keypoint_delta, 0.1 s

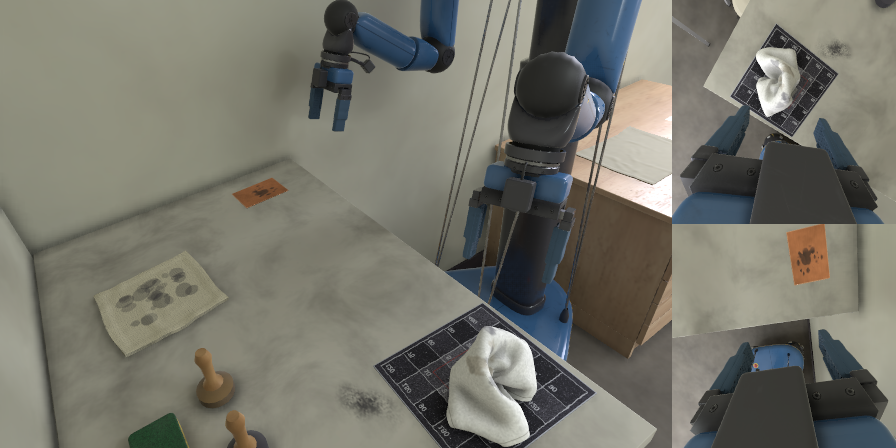R -67 432 1035, -25 95 -18, -57 0 82, 94. L 190 417 472, -19 94 -28, -82 0 57, 94. Camera 1478, -6 58 81, 100 10 0

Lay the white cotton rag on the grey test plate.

done
